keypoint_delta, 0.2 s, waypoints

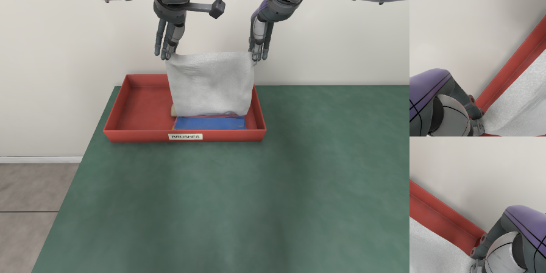R 131 256 449, 0 99 -11, -1 11 99, 0, tips 13 47 123, 22 52 126, 2 49 126, -12 47 122. L -97 256 448, -36 93 -11, 1 -11 -99, 0, tips 15 -51 122, 23 -54 127, 5 -44 124, -13 -47 121. Base. Head 0 54. Camera 550, 0 81 59, 100 0 0

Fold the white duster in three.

R500513495502496479502500488t507534479i496473486m503489494 L500513493501497487501499486t505470480i496527487m501508495r500499500 E499500
